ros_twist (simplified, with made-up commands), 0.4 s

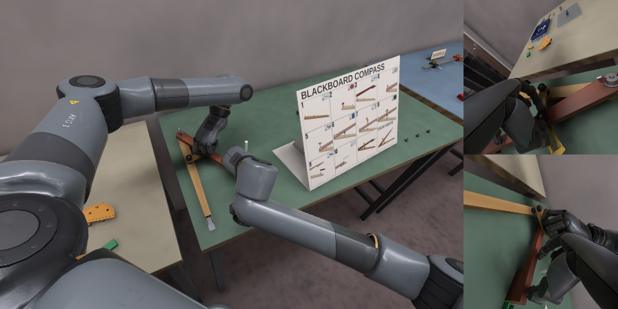R 496 170 50, 53 -13 -84, 36 93 8, 35, tips 17 11 124, 27 82 125, 6 44 75, -13 40 67. L 526 311 33, 1 0 -100, 99 -12 1, 9, tips 17 -27 108, 25 -59 109, 6 -45 63, -14 -42 57. Base. Head 25 49. Camera 118 32 569, 60 28 -75, 42 -91 0

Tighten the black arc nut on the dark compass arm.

right_twist: {linear: {x: 0.000, y: 0.000, z: 0.000}, angular: {x: 0.00, y: 0.00, z: 0.00}}
right_gripper: {position: 0.034}
right_thumb: {thumb_x: -0.002, thumb_y: -0.001, thumb_z: -0.001}
right_index: {index_x: 0.000, index_y: 0.000, index_z: 0.000}
right_middle: {middle_x: 0.000, middle_y: 0.000, middle_z: 0.000}
right_ring: {ring_x: 0.000, ring_y: 0.000, ring_z: 0.000}
left_twist: {linear: {x: 0.000, y: 0.000, z: 0.000}, angular: {x: 0.00, y: 0.00, z: 0.00}}
left_gripper: {position: 0.023}
left_thumb: {thumb_x: 0.001, thumb_y: 0.023, thumb_z: 0.000}
left_index: {index_x: 0.003, index_y: -0.030, index_z: -0.003}
left_middle: {middle_x: 0.000, middle_y: 0.000, middle_z: 0.016}
left_ring: {ring_x: 0.000, ring_y: 0.004, ring_z: 0.014}
cmd_vel: {linear: {x: 0.000, y: 0.000}, angular: {z: 0.000}}
head: {pan: 0.00, tilt: 0.00}
